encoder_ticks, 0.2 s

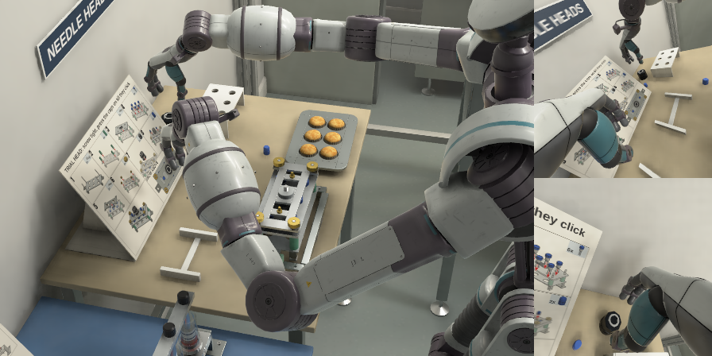R joints 76 36 -59 57 44 -62 37, 945 -395 150, -1 1 -100, 96 -29 -1, 68, tips 21 14 153, 34 102 154, 9 102 154. L joints 59 17 -43 94 39 -82 13, 748 -43 192, 0 1 -100, -82 58 0, 38, tips 21 -29 153, 34 -87 154, 9 -87 154. Torso joints 554. Base. Camera 92 1259 1349, 25 -73 -64, -95 -30 -3
2916,2457,1376,2696,2553,1345,2467,68,21,14,153,34,102,154,9,102,154,2722,2243,1556,3122,2491,1118,2194,38,21,-29,153,34,-87,154,9,-87,154,554,0,0,2048

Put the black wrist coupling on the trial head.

2930,2429,1381,2610,2564,1385,2412,68,21,13,153,34,101,154,9,102,154,2721,2243,1557,3123,2492,1117,2194,38,21,-29,153,33,-88,154,9,-87,154,554,0,0,2048
